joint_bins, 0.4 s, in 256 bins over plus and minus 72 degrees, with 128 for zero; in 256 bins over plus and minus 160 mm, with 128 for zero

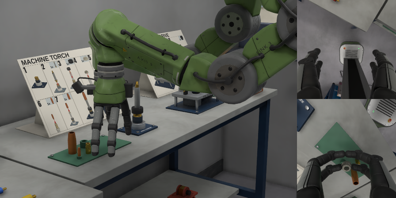R joints 16 10 27 64 137 124 6, 529 -327 883, 1 0 -100, -41 91 0, 0, tips 18 -9 130, 18 4 129, -18 19 130, -18 -19 130. L joints -18 -46 84 73 124 143 -128, 375 101 987, 0 0 -100, 0 -100 0, 126, tips 18 74 147, 18 -74 147, -18 -74 147, -18 74 147. Torso joints 810. Base. Camera 64 1147 1363, 20 -95 -25, -98 -21 -1

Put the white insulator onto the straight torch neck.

147 125 148 125 111 153 92 0 128 128 128 128 128 128 128 128 128 128 128 128 128 128 128 128 128 128 128 255 128 128 128 128 128 128 128 128 128 128 128 128 128 128 128 128
